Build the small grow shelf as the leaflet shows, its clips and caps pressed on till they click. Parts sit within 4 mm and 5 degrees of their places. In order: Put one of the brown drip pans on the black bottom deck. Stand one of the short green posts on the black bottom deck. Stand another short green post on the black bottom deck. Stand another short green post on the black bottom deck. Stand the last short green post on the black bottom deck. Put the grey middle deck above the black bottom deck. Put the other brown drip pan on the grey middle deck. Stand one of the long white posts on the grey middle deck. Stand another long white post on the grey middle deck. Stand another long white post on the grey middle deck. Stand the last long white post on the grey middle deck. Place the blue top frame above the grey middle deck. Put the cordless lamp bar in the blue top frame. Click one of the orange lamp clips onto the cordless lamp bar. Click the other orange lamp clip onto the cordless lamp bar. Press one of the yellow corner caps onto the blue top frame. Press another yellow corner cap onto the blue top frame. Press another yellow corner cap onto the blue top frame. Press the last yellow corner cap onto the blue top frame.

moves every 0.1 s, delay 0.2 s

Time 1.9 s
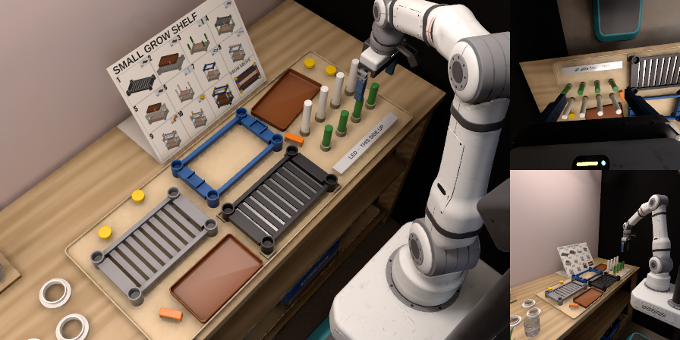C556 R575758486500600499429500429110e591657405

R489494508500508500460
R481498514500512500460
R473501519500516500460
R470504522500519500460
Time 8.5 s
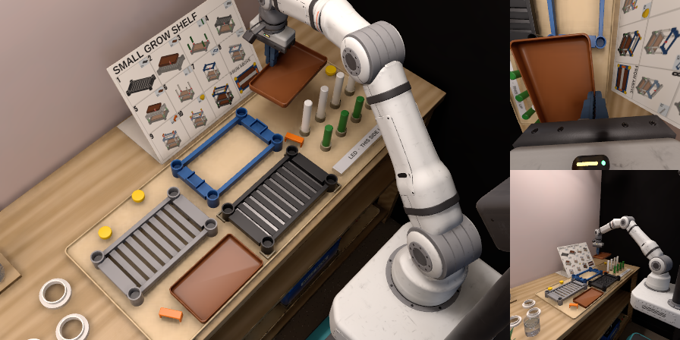C556 R515775522500600499420500560002e558688445

R496499448499502499500
R497506447499502499500
R497511447500502500500
R497515448500503500500
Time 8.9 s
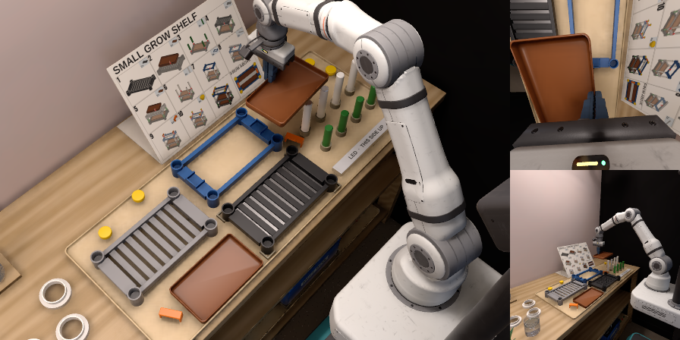C556 R513771501500600500422501562002e560675430

R496518449499503500500
R496522450499502500500
R497525452499502500500
R498528455
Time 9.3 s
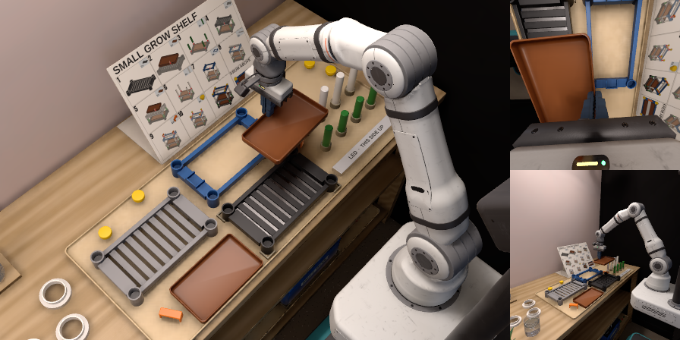C556 R511777478500600500424501565002e562668418

R497532458500502500500
R497532465
R499529476
R500524487
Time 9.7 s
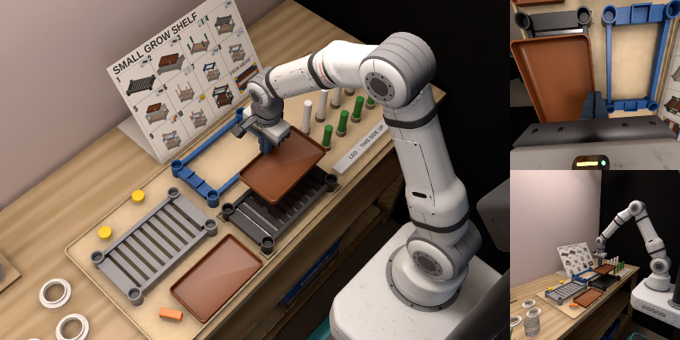C556 R510790458501600500426501568002e559667412

R500517495499501500500
R500509498
R500503499
hold
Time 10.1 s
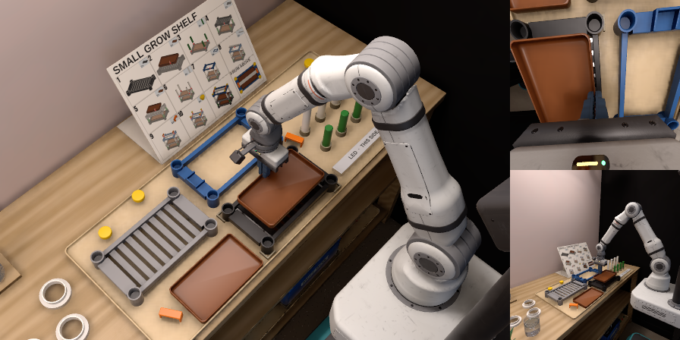C556 R509801451501600499427501568002e554669413

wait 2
R500501501
R500503501
R500505501500500501500
R500505500
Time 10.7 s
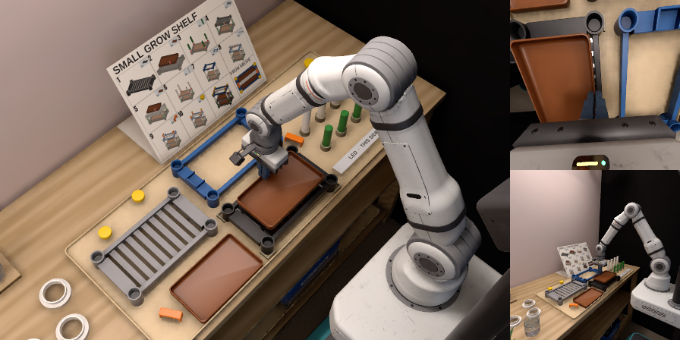C556 R509802451501600499427501569002e553670414

R500505500
R500505500
R500505500
R500505500
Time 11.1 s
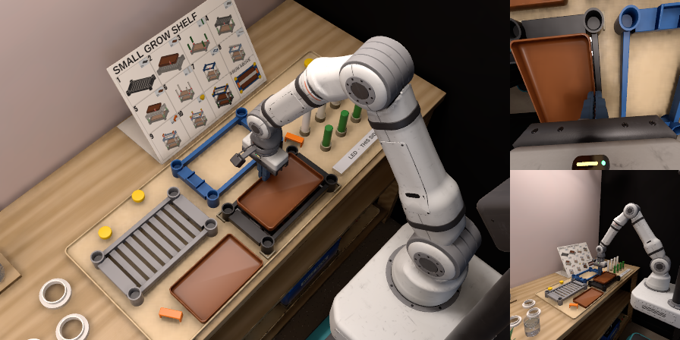C556 R509804451500600499427500569002e552671415

R500505500
R500505500
R500504500
R500504500
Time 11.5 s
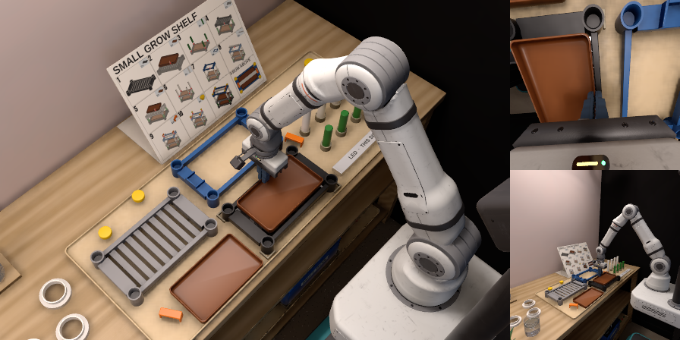C556 R509807451500600499427500569002e551672416

R500505500
hold
R500501500500500500515
hold
